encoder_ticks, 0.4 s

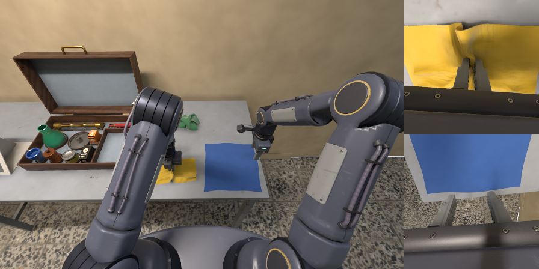R joints 0 40 -5 100 -26 42 -73, 482 -231 132, 0 0 -100, 100 -1 0, 50. L joints -31 67 -39 101 37 27 -21, 460 144 18, 0 0 -100, 1 -100 0, 8. Torso joints 592. Base. Head 0 52. Camera 49 -1 800, 62 0 -79, 0 -100 0
2044,2502,1995,3182,1750,2528,1222,50,1691,2815,1609,3196,2465,2353,1809,8,592,0,0,2048,2048,2635

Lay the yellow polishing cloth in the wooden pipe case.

2044,2502,1995,3183,1750,2528,1222,50,1648,2765,1571,3215,2438,2401,1831,5,593,0,0,2048,2048,2636
